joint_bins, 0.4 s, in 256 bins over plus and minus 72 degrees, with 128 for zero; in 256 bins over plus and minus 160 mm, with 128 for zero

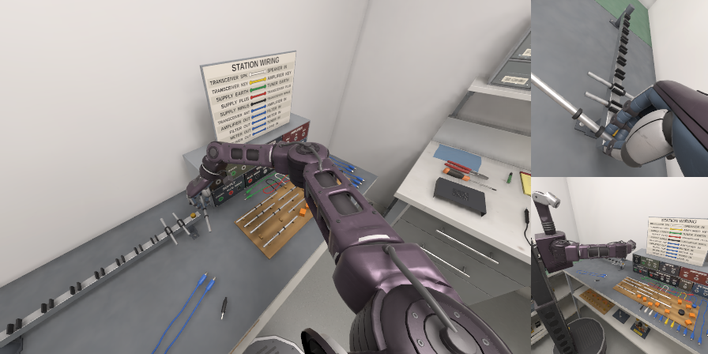R joints 85 26 -97 67 121 -57 -60, 563 -33 984, 0 0 -100, 3 100 0, 4, tips 13 29 105, 20 46 105, 5 45 105, -9 35 48, -18 35 44. Torso joints 730. Base. Head -28 42. Camera 126 -42 1458, 65 -35 -67, -47 -88 0

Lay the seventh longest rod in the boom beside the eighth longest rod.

128 128 128 128 128 128 128 0 128 128 128 128 128 128 128 128 128 128 128 128 128 128 128 128 133 139 149 128 128
